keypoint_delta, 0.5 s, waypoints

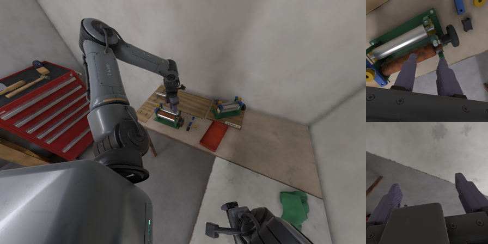R 154 511 -28, 0 100 0, 15 0 -99, 94. L -65 598 576, 0 100 0, 49 0 -87, 36. Base. Head 82 52. Camera 754, 0 79 61, 100 0 0

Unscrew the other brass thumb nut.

L400502557481501488520501510 B500500500 E499500
